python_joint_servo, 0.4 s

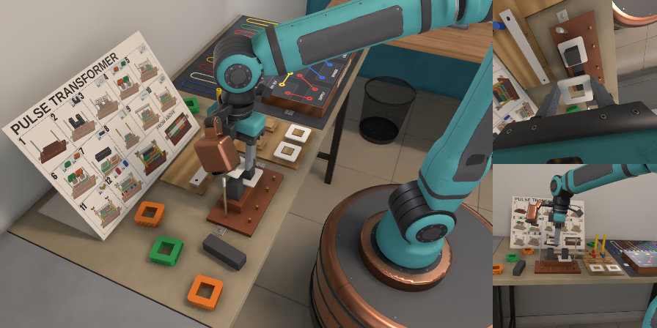R joints 0 -10 117 3 70 -57, 554 13 122, 4 5 -100, -83 56 -1, 57. Camera 575 638 726, -5 -71 -70, -100 8 0
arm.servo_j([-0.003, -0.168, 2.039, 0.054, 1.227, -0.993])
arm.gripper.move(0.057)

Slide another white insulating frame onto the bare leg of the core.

arm.servo_j([-0.030, -0.160, 2.080, 0.065, 1.182, -1.049])
arm.gripper.move(0.047)
